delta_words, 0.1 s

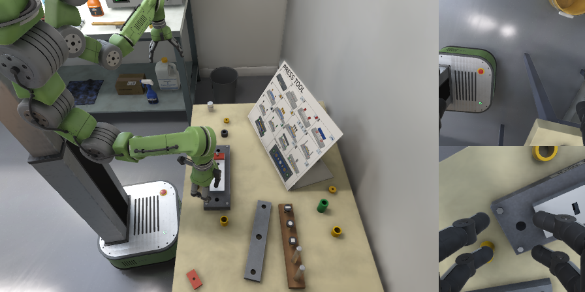R -82 824 494, 0 100 1, 42 -1 91, 38, tips 18 -27 147, 18 27 146, -18 27 146, -18 -27 146. L -295 766 1207, 0 100 0, 97 0 24, 126, tips 18 74 147, 18 -74 147, -18 -74 147, -18 74 147. Base. Camera 927, -4 77 64, 100 5 0

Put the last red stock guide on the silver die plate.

R left 9 down 1 near 60 tipnear 1 cw 8 close 1i500500500m500500500r500500500 L right 0 tipaway 0 B500500500
